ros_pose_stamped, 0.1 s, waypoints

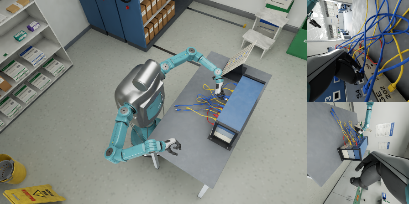R 515 -270 1190, 65 0 -76, 1 100 1, 14, tips 15 26 124, 15 68 126, 6 44 74. L 555 413 938, 71 0 -71, 0 100 0, 2, tips 15 -36 124, 17 -59 125, 7 -45 63. Base. Camera 734 -658 2526, -36 39 -85, 82 57 -9
right_pose: {position: {x: 0.5149, y: -0.2700, z: 1.1898}, orientation: {x: 0.005, y: 0.938, z: 0.003, w: 0.348}}
right_gripper: {position: 0.0143}
right_thumb: {thumb_x: 0.0153, thumb_y: 0.0264, thumb_z: 0.1243}
right_index: {index_x: 0.0154, index_y: 0.0676, index_z: 0.1257}
right_middle: {middle_x: 0.0065, middle_y: 0.0437, middle_z: 0.0742}
left_pose: {position: {x: 0.5548, y: 0.4127, z: 0.9379}, orientation: {x: 0.001, y: 0.924, z: 0.000, w: 0.383}}
left_gripper: {position: 0.0017}
left_thumb: {thumb_x: 0.0147, thumb_y: -0.0356, thumb_z: 0.1236}
left_index: {index_x: 0.0165, index_y: -0.0590, index_z: 0.1251}
left_middle: {middle_x: 0.0068, middle_y: -0.0455, middle_z: 0.0628}
base: {forward: 0.0000, left: 0.0000, turn_left: 0.000}

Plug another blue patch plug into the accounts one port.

right_pose: {position: {x: 0.5147, y: -0.2701, z: 1.1898}, orientation: {x: 0.006, y: 0.937, z: 0.002, w: 0.348}}
right_gripper: {position: 0.0141}
right_thumb: {thumb_x: 0.0156, thumb_y: 0.0266, thumb_z: 0.1243}
right_index: {index_x: 0.0155, index_y: 0.0674, index_z: 0.1253}
right_middle: {middle_x: 0.0064, middle_y: 0.0438, middle_z: 0.0744}
left_pose: {position: {x: 0.5609, y: 0.4130, z: 0.9358}, orientation: {x: 0.000, y: 0.923, z: 0.002, w: 0.384}}
left_gripper: {position: 0.0007}
left_thumb: {thumb_x: 0.0168, thumb_y: -0.0475, thumb_z: 0.1206}
left_index: {index_x: 0.0180, index_y: -0.0470, index_z: 0.1212}
left_middle: {middle_x: 0.0067, middle_y: -0.0455, middle_z: 0.0623}
base: {forward: 0.0005, left: 0.0003, turn_left: 0.000}
